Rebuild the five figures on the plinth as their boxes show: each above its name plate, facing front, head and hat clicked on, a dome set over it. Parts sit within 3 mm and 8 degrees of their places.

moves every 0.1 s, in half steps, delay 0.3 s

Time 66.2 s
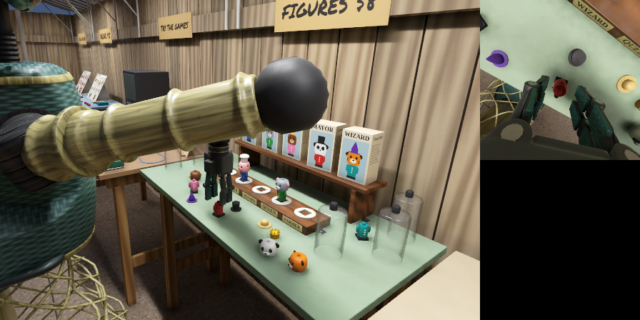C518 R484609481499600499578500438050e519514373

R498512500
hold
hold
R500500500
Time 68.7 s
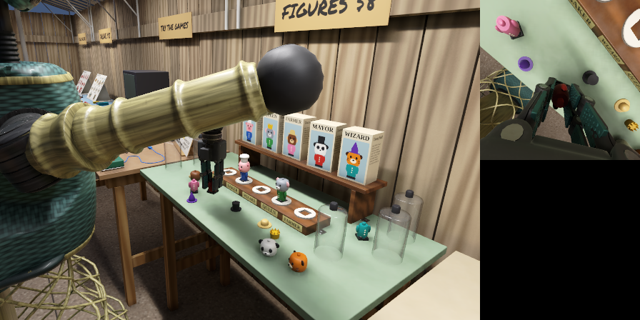C518 R477599501500600499595500469026e521509394

R517496599502450500500e498512581
R523496598502450500500
R527498597502450500500
R531498598502450500500
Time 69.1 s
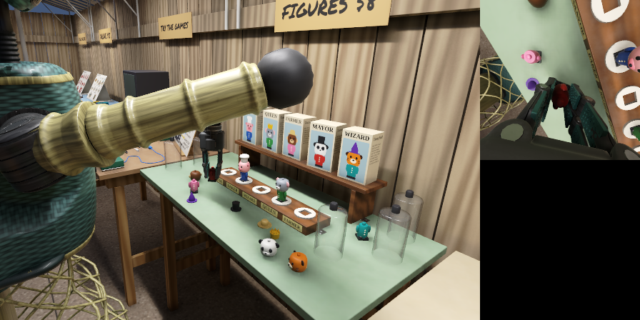C518 R479599523500600498600500508026e521511416

R535498596502450498500
R536504590502452498500
R534516578502458498500
R529524558502468500500
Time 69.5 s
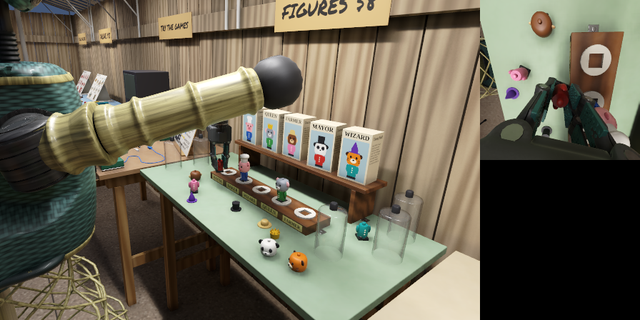C518 R485598545500600498589501545026e519515434

R519524533502482500500
R508518513504492497500
R503508504
hold
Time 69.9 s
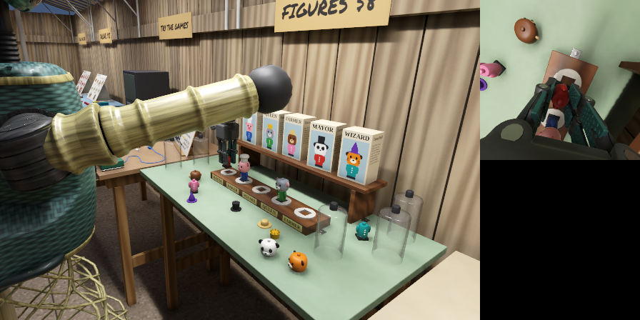C518 R490602558499600498576502565026e517520444

hold
hold
hold
hold
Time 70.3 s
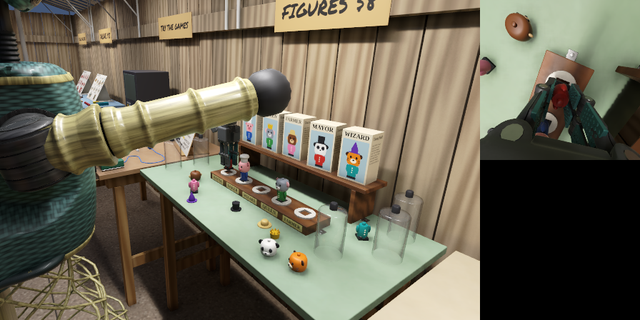C518 R491603559501600500575500566026e517521444

R500510500
R500518502
R500520502
R500516500
R498512500
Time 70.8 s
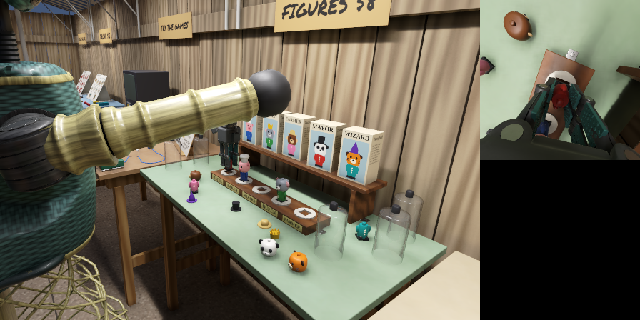C518 R491606559501600500575500566026e517522445

R498510500
R500508500
hold
hold
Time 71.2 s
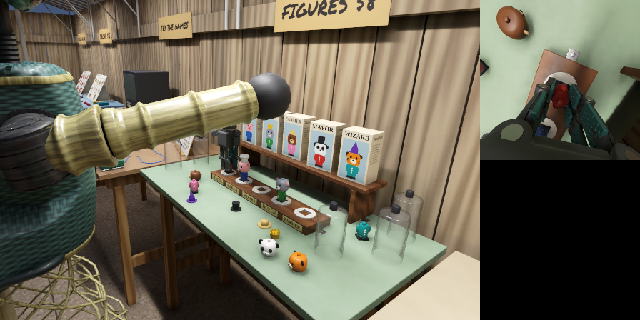C518 R491609559501600500575500566026e517523445

R500502500500500500524
hold
hold
hold
R500492500
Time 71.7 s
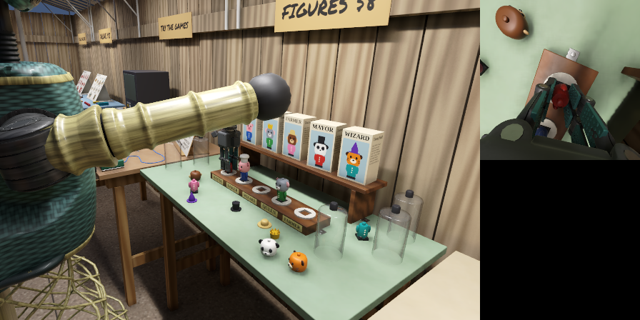C518 R491609559500600499575500566050e517523445

R500482500
R495464495500498500500e501488492
R486446488500492500500
R471446472500482500500
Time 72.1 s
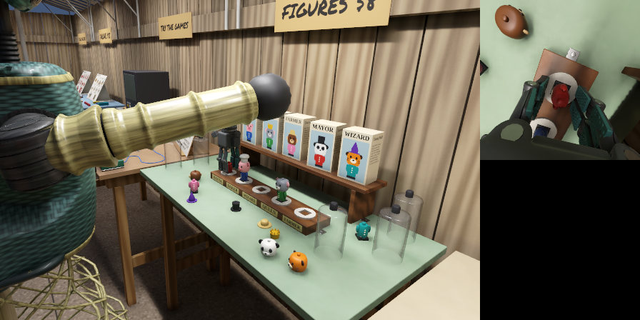C518 R491608559500600500575500566050e517522445

R452462453500470500500
R438484439498462500500
R431502432498458500500
R431512432498456500500e511506464
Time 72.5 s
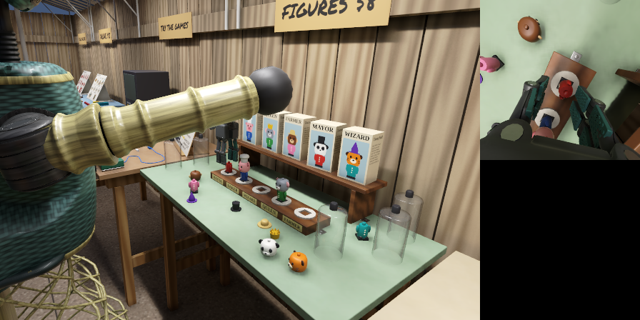C518 R485597553501600500565499576050e518517439

R428516430498456500500
R433518433498458502500
R438520441500462502500
R453520455498472500500
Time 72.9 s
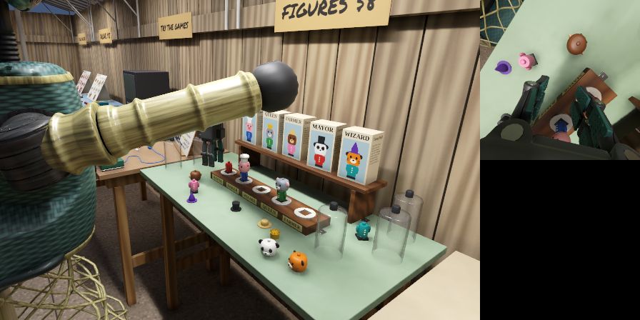C518 R472598539501600500541500591050e520517431

R471520472498482500500
R486516488
R493508495498498502500
hold
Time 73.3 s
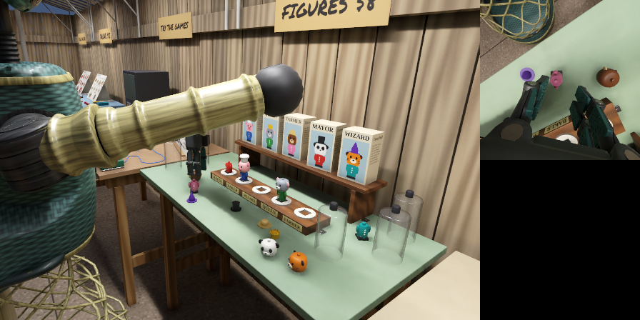C518 R460602527502600500517500599050e521518428

hold
hold
hold
R498514502
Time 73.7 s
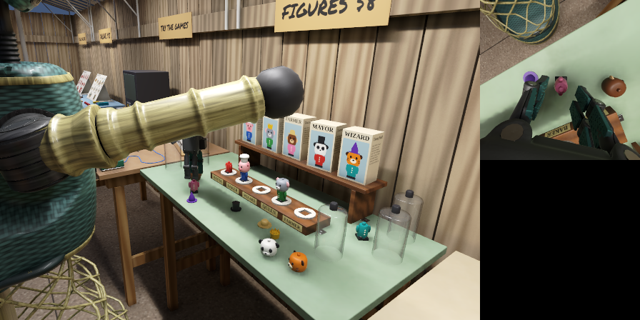C518 R459604526501600499515500599050e521518428

R498530502e503522508
R498542502e505526507
R498546500e504528510
R498538500
R500526500
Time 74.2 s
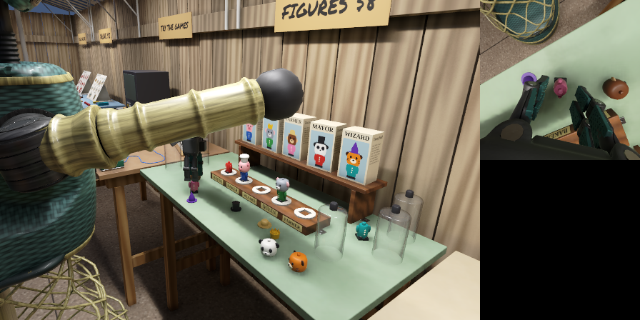C518 R458610527500600499515501599050e522522429

R500512500
R500504500
hold
hold
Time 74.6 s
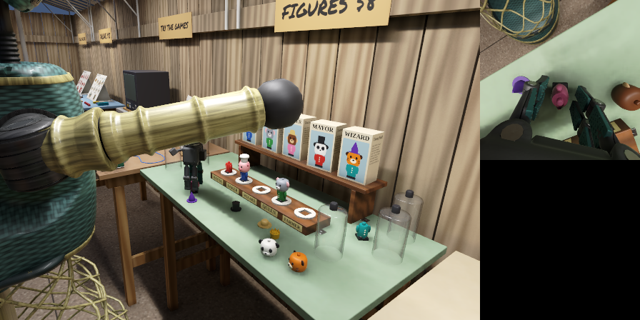C518 R458616527500600499515501599050e522526431

R500498500500500500466
hold
hold
hold
hold
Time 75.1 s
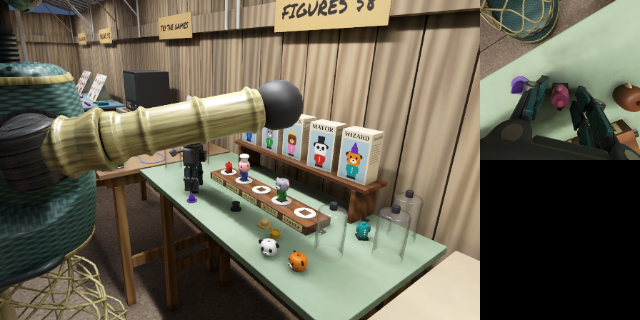C518 R458616527501600499515501599038e522526431

hold
R500498500
R500486500
R504470497
R518448487500506500500
R538434474500514500500
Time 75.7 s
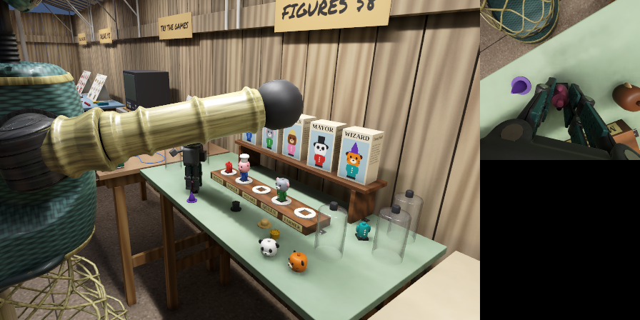C518 R458615527500600499515501599025e522525430

R558440457500520500500e508474418
R568460443500524500500e508490408
R574478432498528500500
R577492423498530500500
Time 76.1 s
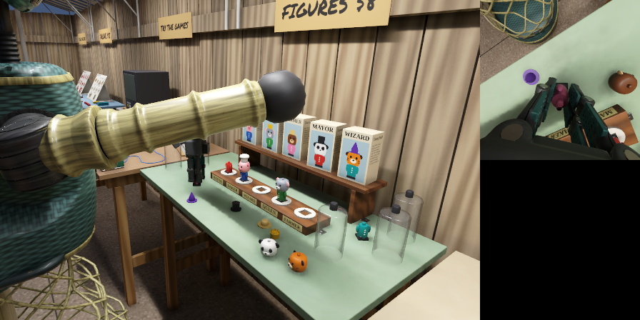C518 R465604523501600500522500598025e523518418

R575498422500528500500
R575498420500528498500e495510389
R577498419498530498500e490512396
R577498423498530500500e486514399
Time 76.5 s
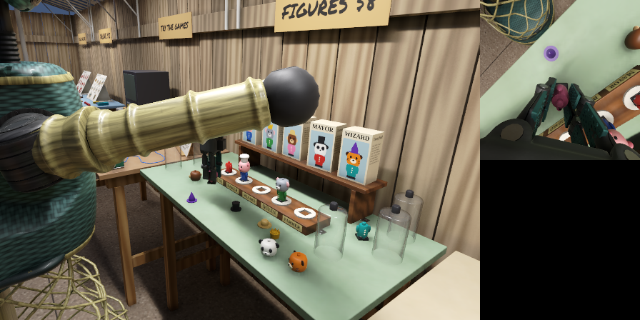C518 R481600507500600500542500591025e523518394

R580496429498530500500
R585498432498530498500
R590498440498530498500
R595496447500530498500
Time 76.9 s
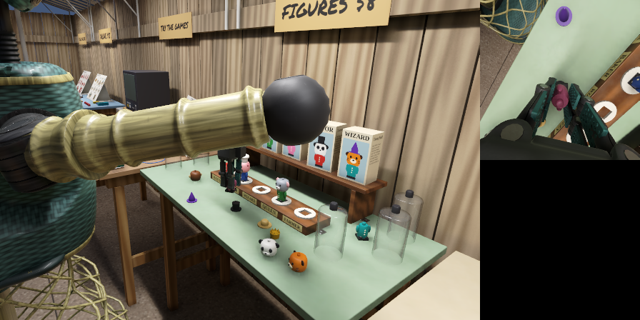C518 R501599488500600500564500577025e521521371

R600496456500530498500e487514453
R604498464500530498500
R605498474500530498500
R604498482500528498500
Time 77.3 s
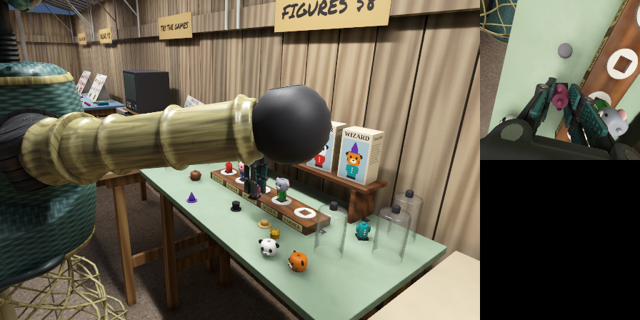C518 R522598476500600500580500560025e517523357

R600506491500528498500
R587518497500524498500
R557524499500516498500
R527524502
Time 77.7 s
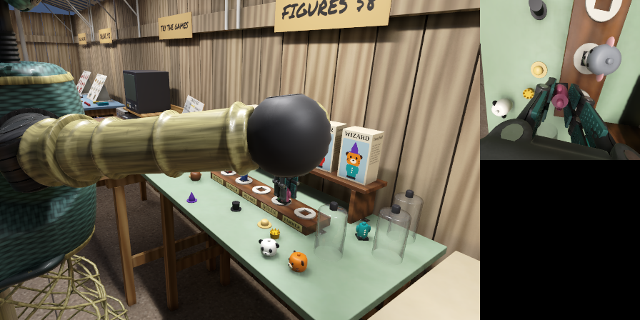C518 R542598471499600500590501543025e516525356

R509514503500502498500
hold
hold
hold
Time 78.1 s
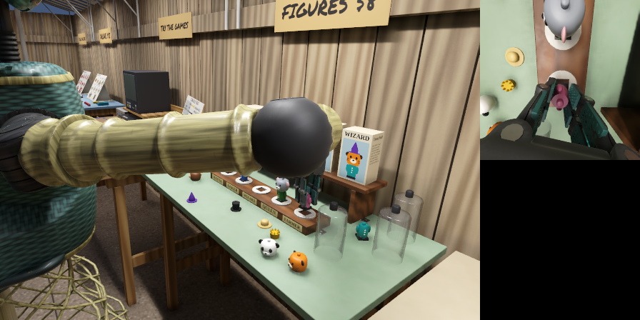C518 R553604471500600499594501534025e518526358

hold
R499508504
R497516507
R499518504e502512502
R498514502e502512500
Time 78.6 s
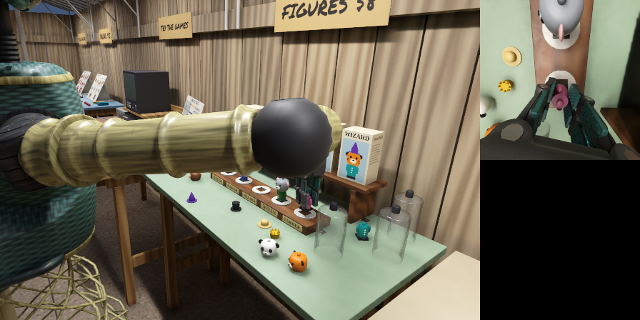C518 R553604471500600499594500534025e518526358

R498512500
R498510500
hold
hold
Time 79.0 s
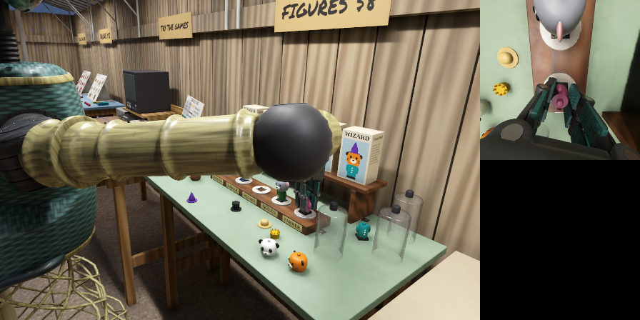C518 R553608472500600499594500534025e518528359

R500502500500500500540
R500502500500500500540
R500502500500500500540
R498500500500500500530
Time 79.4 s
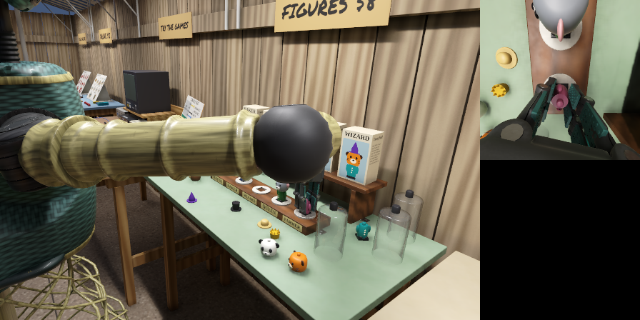C518 R553608472500600499594500534025e518529359

hold
hold
R500492502
R500478500
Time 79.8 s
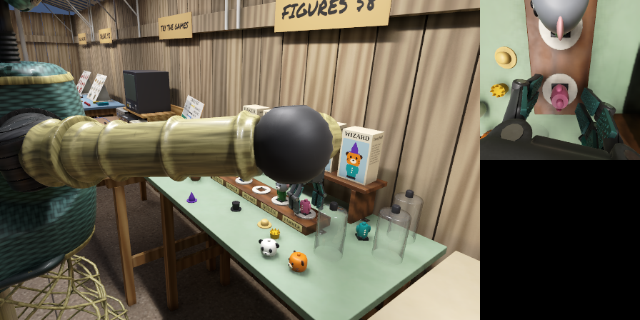C518 R553609472500600499594500534072e518529359

R493460491
R478446475
R462450453
R447468431500498500500
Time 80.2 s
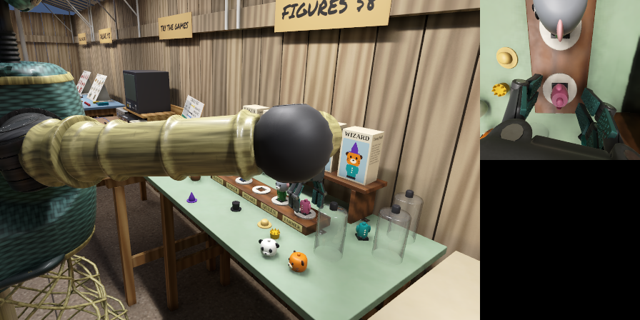C518 R553604471500600499594500534072e518527358

R437490419e460518413
R434508413498498502500
R436518415498498502500
R434524415
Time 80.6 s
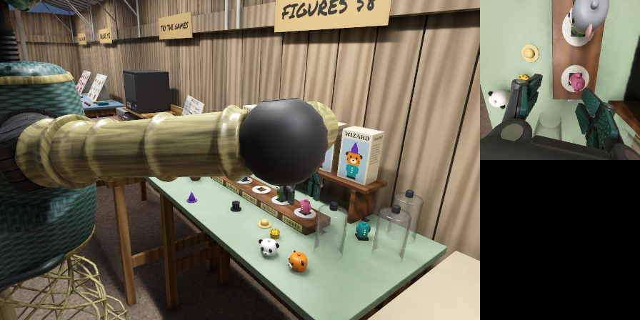C518 R544597459501600500594499535072e510527341

R437524421
R442526426498498502500
R454526440
R470522464
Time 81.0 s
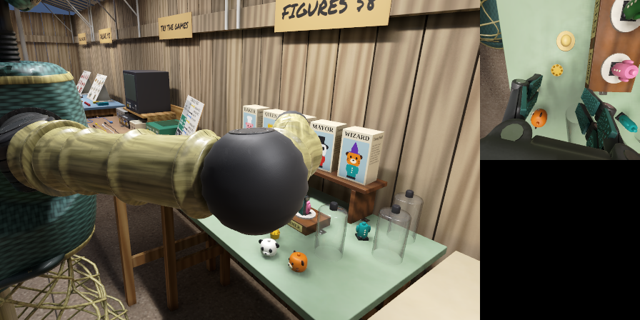C518 R528601438501600500593499536072e499533322

R485516484
R495508497
hold
hold
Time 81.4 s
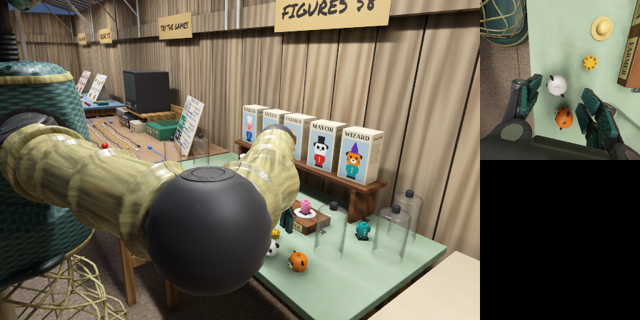C518 R521606429500600500593500536072e492538313

hold
hold
R498512502
R496528503
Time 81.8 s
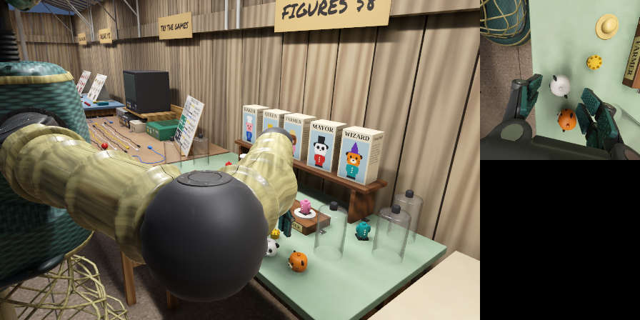C518 R521607429500600499593501536072e492538313

R498540502
R498544502
R498538500
R500524500
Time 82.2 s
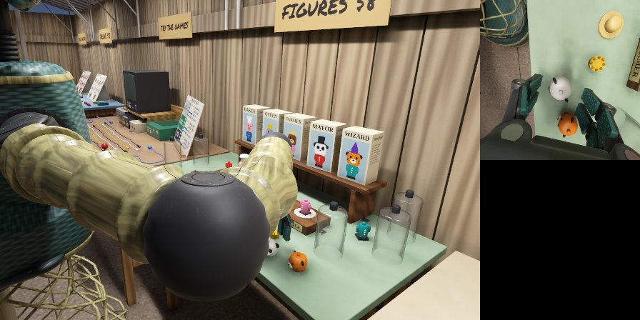C518 R521613429499600499593501536072e493538314

R498512500
Re500508500
hold
hold
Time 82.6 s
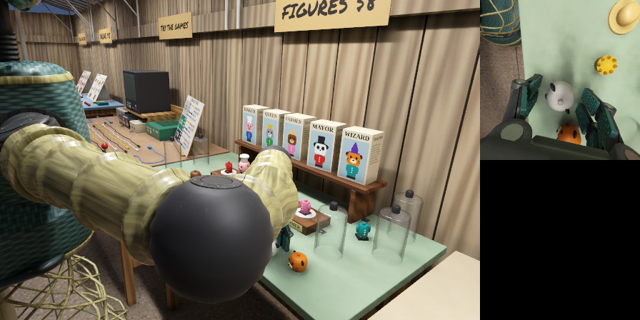C518 R520618429499600499593501536072e493539315

R500498502500498498460
hold
R500498500500500500500
R500500500
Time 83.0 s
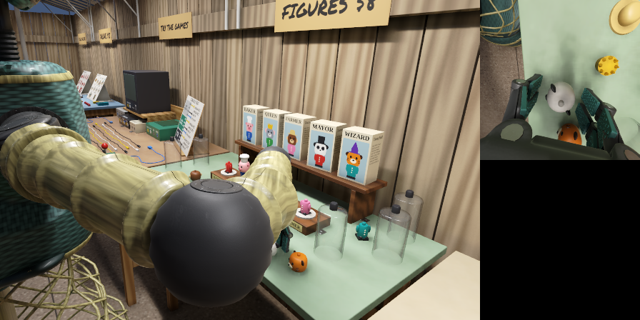C518 R521618429500600499593500537058e493540315

R500498500
R498486502
R499472504
R495450517500502500500
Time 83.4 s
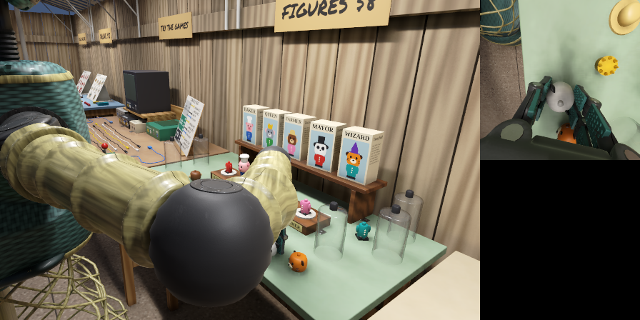C518 R521618429500600499593500537041e493540314

R491432536500504500500
R485436563500508500500
R481452586500510500500
R479464596500512500500
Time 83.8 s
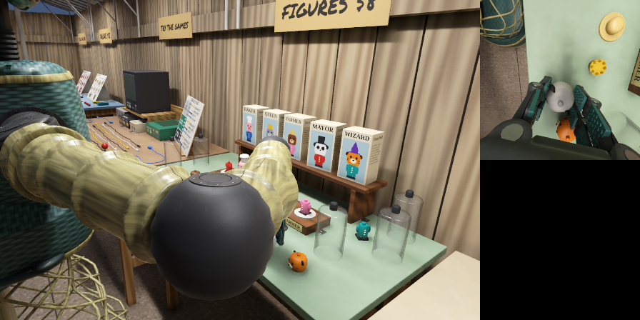C518 R519606435500600499594500535041e495537317

R477470599500512502500
R477472599500512502500e551468591
R477472599502512500500
R477472601502512500500
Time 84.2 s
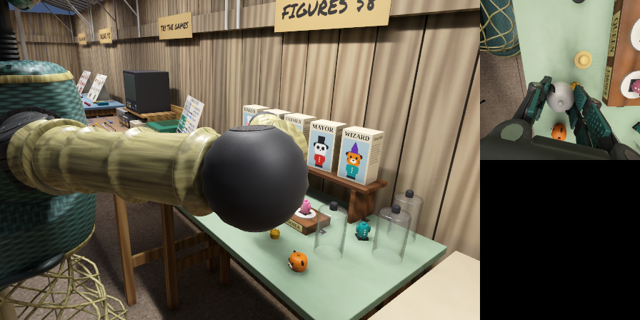C518 R515598455500600499597501526041e507527335

R477470599502512500500
R477472599500512500500
R477472599500512500500e527476599
R477472599502512500500e521478598
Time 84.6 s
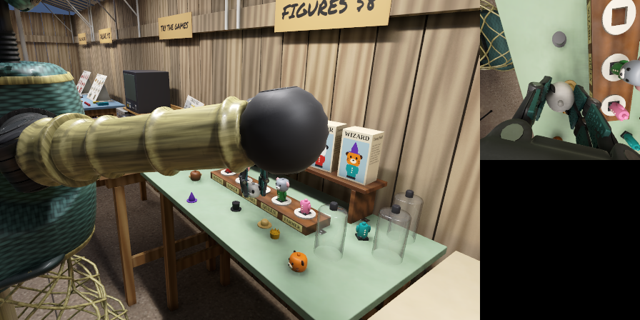C518 R509592477500600499599500517041e516520356

R477472599502512500500e515472599
R477472599502512500500e511474597
R479472598502512500500
R479472598502512500500
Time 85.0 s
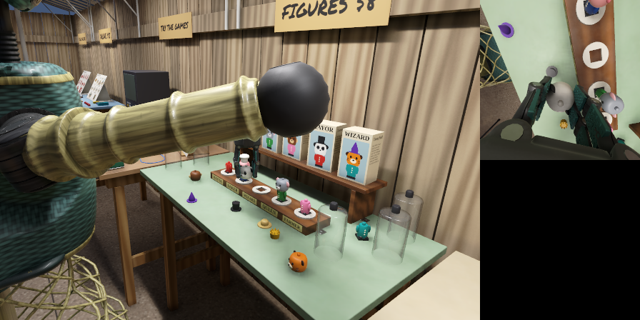C518 R504586499500600499600501507041e520513379

R477472599500512500500
R475478599500512500500
R477484599502512500500
R477492601502512500500e490496595
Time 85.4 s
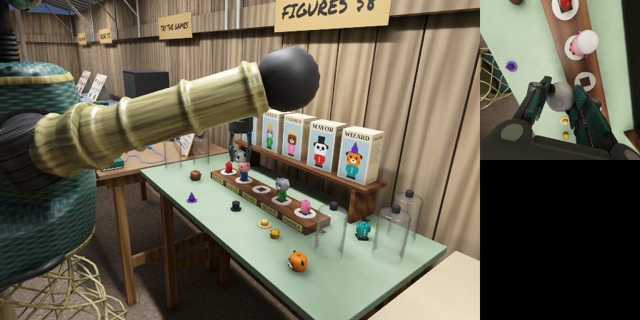C518 R500581519499600498600501499041e521507402

R477500601502512498500e487504599
R479518598502512498500
R480534590502510500500
R485554573502508500500
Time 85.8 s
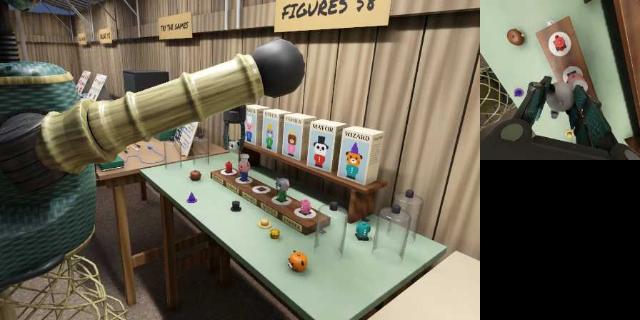C518 R494580544499600498599500488041e518506425

R490564550502506498500
R494554525
R499534508
R500518500
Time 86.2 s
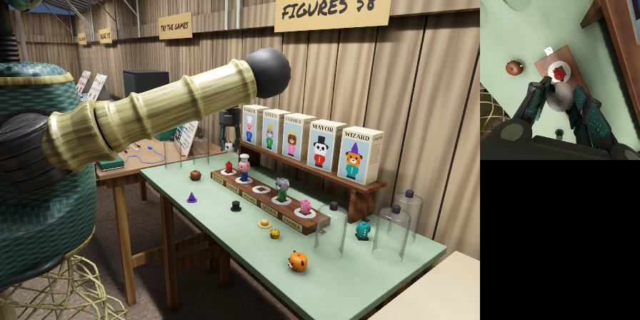C518 R491590557499600498599500483041e515510442

hold
hold
hold
hold
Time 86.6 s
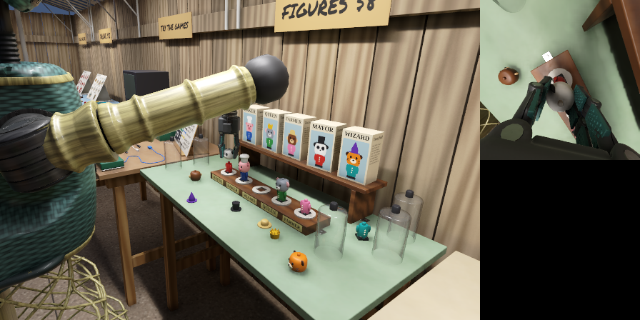C518 R491595559500600499599500483041e515513444

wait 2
R498508500
R498518500
R498520500
R498516502
R498518500
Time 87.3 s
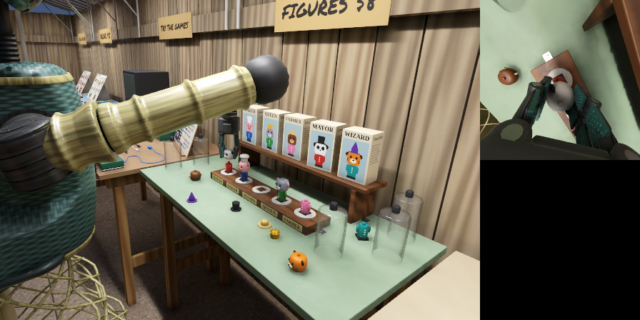C518 R491596559500600499599500483041e515514444

R500522500
R500522500
hold
R500502500
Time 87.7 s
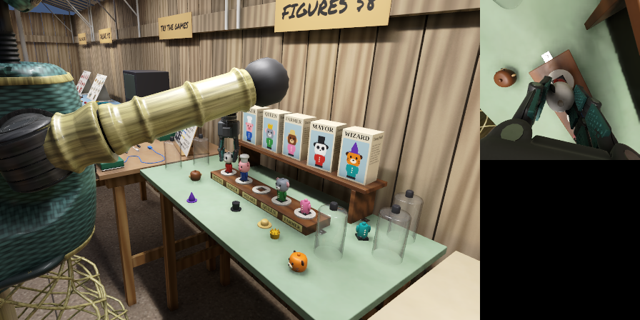C518 R490599559500600499598500483041e515515445

R500492500
R500490500
hold
hold
